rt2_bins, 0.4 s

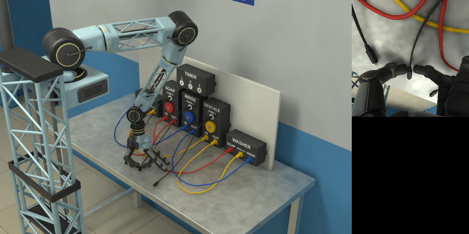R 396 -24 4, -8 -14 -99, 61 -79 6, 12, tips 0 -19 157, 30 124 157, 0 16 160, -30 119 162. Camera -898 -1564 1382, 62 62 -48, 71 -71 0

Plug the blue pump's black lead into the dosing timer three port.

0 128 128 128 129 128 128 252 128 130 128 128 128 128 128 124 128 128 128 128
